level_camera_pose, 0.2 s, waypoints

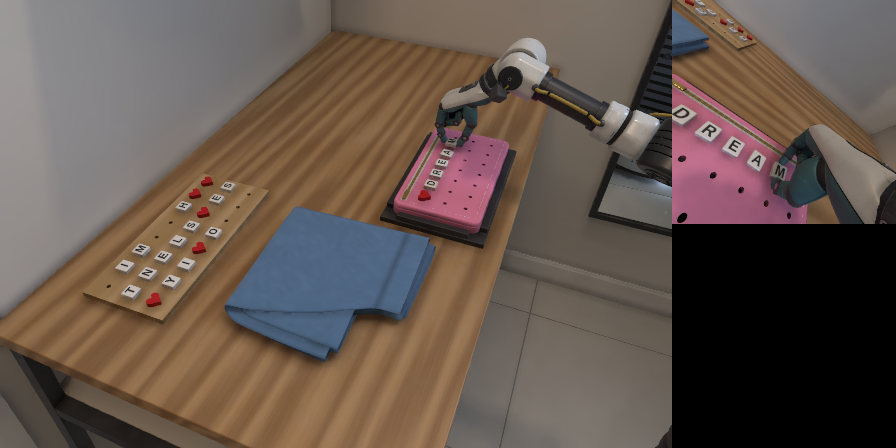R 253 647 1038, -2 100 1, -90 -2 43, 10, tips 15 29 125, 16 63 125, 7 45 63, -10 43 56, -22 42 51. Base. Camera 710, 0 65 76, 100 0 0
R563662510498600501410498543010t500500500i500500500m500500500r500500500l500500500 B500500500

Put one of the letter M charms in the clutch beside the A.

R563663510498600501410498543000t501509498i501491497l501499500
